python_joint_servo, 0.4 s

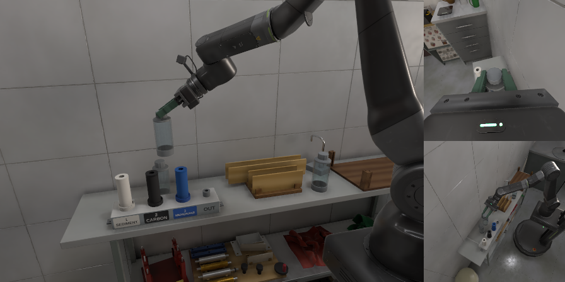R joints -42 32 72 52 39 111, 502 493 321, 15 81 -56, 98 -18 1, 34. Torso joints 463. Base. Camera -279 491 500, 92 -18 -34, -20 -98 -3
arm.servo_j([-0.730, 0.559, 1.258, 0.915, 0.686, 1.938])
arm.gripper.move(0.034)
torso.move(0.463)
base.move(0.000, 0.000, 0.000)

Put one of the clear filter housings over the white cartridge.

arm.servo_j([-0.872, 0.628, 1.127, 0.853, 0.708, 2.032])
arm.gripper.move(0.026)
